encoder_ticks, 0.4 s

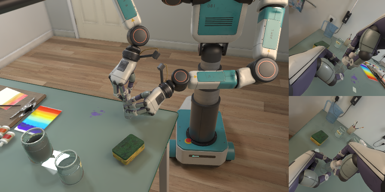R joints -29 140 -6 133 34 -44 138, 432 -359 102, 0 0 -100, 84 -54 0, 18, tips 6 28 121, 22 61 122, 6 61 123, -8 28 65, -17 31 57. L joints 47 -3 -84 85 -19 -36 141, 434 -351 58, -1 -94 -34, -100 1 0, 29, tips 15 -22 122, 25 -66 123, 7 -66 124, -8 -29 64, -17 -31 57. Torso joints 330. Camera 1131 -188 637, -79 -12 -60, -11 99 -5
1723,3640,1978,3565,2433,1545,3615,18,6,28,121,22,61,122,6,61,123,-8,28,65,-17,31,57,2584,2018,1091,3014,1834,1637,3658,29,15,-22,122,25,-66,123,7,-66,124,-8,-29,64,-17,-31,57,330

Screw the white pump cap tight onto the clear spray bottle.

1722,3643,1977,3564,2441,1549,3616,4,28,68,98,20,40,115,5,39,110,-8,28,63,-17,31,57,2584,2017,1092,3013,1834,1638,3657,14,19,-60,106,21,-46,118,5,-45,114,-8,-29,62,-16,-31,58,330
